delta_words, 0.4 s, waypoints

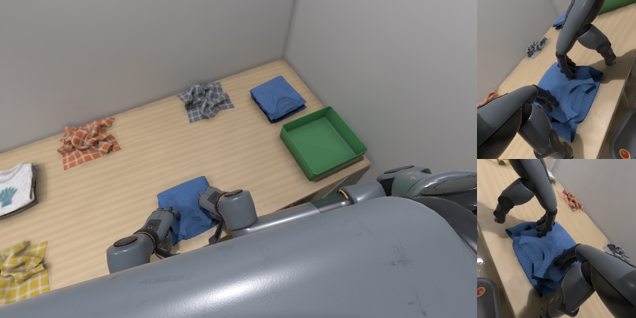R -72 688 167, 11 99 -7, -77 12 63, 75, tips 17 1 124, 28 92 125, 6 92 125, -17 92 121. L -202 686 104, 0 99 -12, -2 -12 -99, 75, tips 17 -1 123, 28 -93 125, 6 -92 125, -17 -93 121. Base. Camera 720, 0 89 46, 100 0 0

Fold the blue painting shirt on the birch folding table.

R right 1 down 2 open 1t500500500i500500500m500500500r500500500 L down 1t500500500i500500500m500500500r500500500 B500500500
